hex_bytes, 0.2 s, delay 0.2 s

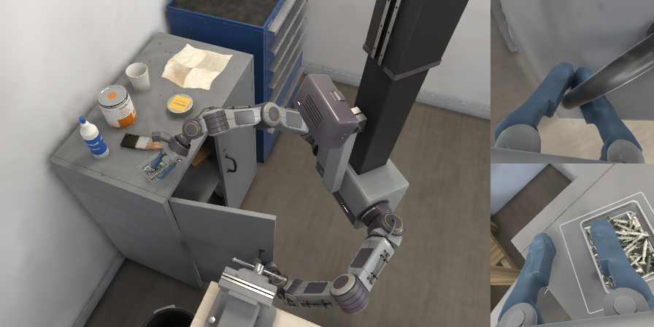R -313 996 676, -69 57 -45, -55 0 83, 31. L -10 1391 512, -46 59 66, 82 0 58, 0. Camera 1464, -3 82 57, 100 4 0

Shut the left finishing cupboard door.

7087F56377FF80280A1BF800800800800800800FF1
